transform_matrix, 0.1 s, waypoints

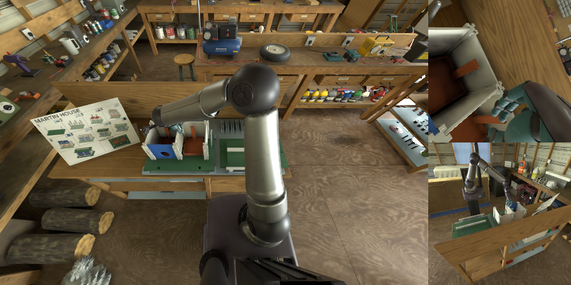R 489 332 223, 4 -30 -95, 93 35 -7, 15, tips 15 31 124, 24 62 125, 6 61 125, -10 40 66, -21 39 60. Base. Head 0 56. Camera 13 156 808, 56 0 -83, 0 -100 0
matrix: -0.354 0.934 0.044 0.489 0.888 0.350 -0.298 0.332 -0.293 -0.067 -0.954 0.223; gripper: 0.015; thumb: 0.015 0.031 0.124; index: 0.024 0.062 0.125; middle: 0.006 0.061 0.125; ring: -0.010 0.040 0.066; little: -0.021 0.039 0.060
base: 0.000 0.000 0.000
head: 0.000 0.977

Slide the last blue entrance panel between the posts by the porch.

matrix: -0.449 0.893 0.046 0.509 0.847 0.441 -0.296 0.293 -0.284 -0.094 -0.954 0.222; gripper: 0.016; index: 0.024 0.063 0.125; ring: -0.010 0.040 0.065; little: -0.021 0.038 0.059
head: -0.006 0.978
